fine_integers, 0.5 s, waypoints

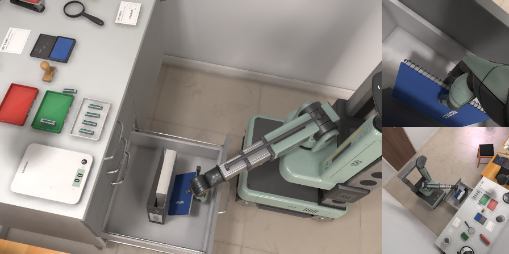R 527 317 340, 60 -6 -80, -80 -3 -60, 7, tips 15 33 124, 21 54 126, 3 55 125, -12 55 121. Camera 527 836 2037, 3 -45 -89, -98 -19 6
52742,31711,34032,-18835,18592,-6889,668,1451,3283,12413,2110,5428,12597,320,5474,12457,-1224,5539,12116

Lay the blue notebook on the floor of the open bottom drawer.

56415,31706,28629,-18000,17865,-7818,0,1941,7186,10316,1902,2885,11290,456,4497,11985,-1188,5285,11997
